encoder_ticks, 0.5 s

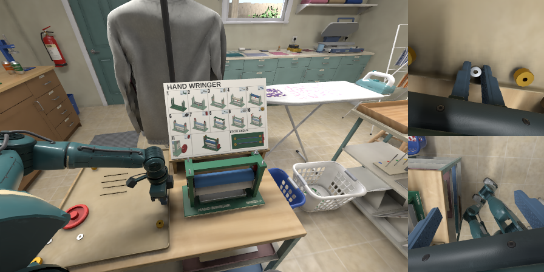R joints 120 71 -92 121 -67 108 -83, 337 -300 355, 0 0 -100, -69 -72 0, 110. L joints 66 64 -96 109 71 -68 -14, 385 302 16, 0 -1 -100, 89 46 0, 17. Torso joints 431. Base. Head 21 36. Camera 111 32 573, 75 29 -59, 36 -93 0
3417,2859,1004,3426,1286,3273,1105,110,2801,2776,959,3284,2852,1275,1892,17,431,0,0,2048,2291,2463

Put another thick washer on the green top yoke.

3416,2860,1004,3427,1285,3272,1105,110,2872,2805,990,3343,2909,1190,1883,0,431,0,0,2048,2291,2463
